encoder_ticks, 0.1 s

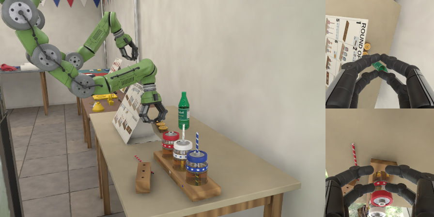R joints -12 25 9 71 118 131 126, 584 -152 149, 5 -22 -97, 97 24 0, 18, tips 18 -17 131, 18 17 130, -18 17 130, -18 -17 130. L joints 11 3 63 75 124 140 -52, 601 308 416, 51 13 -85, 83 21 52, 0, tips 18 7 146, 18 -6 146, -18 -9 146, -18 4 146. Torso joints 837. Base. Camera 223 -1343 543, 31 92 -25, 95 -32 -1
1914,2331,2148,2861,3393,3544,3487,18,18,-17,131,18,17,130,-18,17,130,-18,-17,130,2176,2083,2760,2902,3462,3642,1453,0,18,7,146,18,-6,146,-18,-9,146,-18,4,146,837,0,0,2048

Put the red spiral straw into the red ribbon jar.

1910,2253,2134,2920,3397,3504,3547,18,18,-18,131,18,17,130,-18,16,131,-18,-17,130,2176,2083,2760,2902,3462,3642,1454,0,18,5,145,18,-3,144,-18,-5,145,-18,2,144,837,0,0,2048
